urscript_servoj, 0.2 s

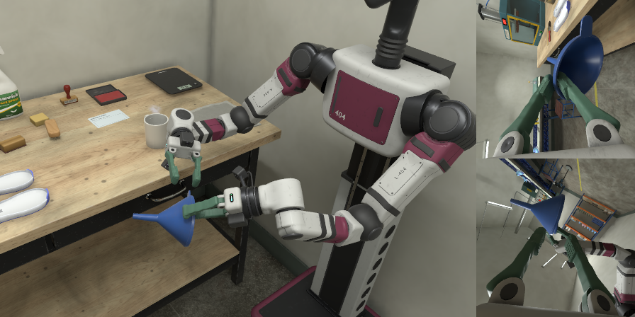R joints 18 31 79 -74 63 -92, 518 -178 157, 49 85 -17, -86 44 -27, 36. L joints 34 -5 85 -146 55 -93, 591 -52 176, 70 -63 -33, -55 -18 -82, 3. Torso joints 818. Camera 970 494 792, -56 -60 -57, -77 64 7
servoj([0.3059, 0.5464, 1.3844, -1.2981, 1.0921, -1.6031]) # right
rq_move(163) # right
servoj([0.5944, -0.0897, 1.4872, -2.5455, 0.9656, -1.6295]) # left
rq_move(248) # left
set_torso([0.818])

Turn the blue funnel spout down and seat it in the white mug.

servoj([0.3131, 0.5375, 1.3760, -1.3097, 1.0828, -1.5541]) # right
servoj([0.5922, -0.1006, 1.4973, -2.5870, 0.9485, -1.6111]) # left
rq_move(255) # left
